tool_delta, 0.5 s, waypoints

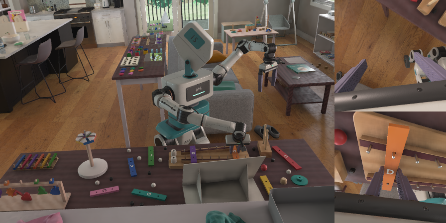R 331 1029 1475, 1 87 50, -100 0 2, 32. L 606 781 1830, 0 100 0, -80 0 -60, 128. Base. Camera 1830, -3 45 89, 100 7 0

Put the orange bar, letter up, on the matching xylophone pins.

R501500501500500500515
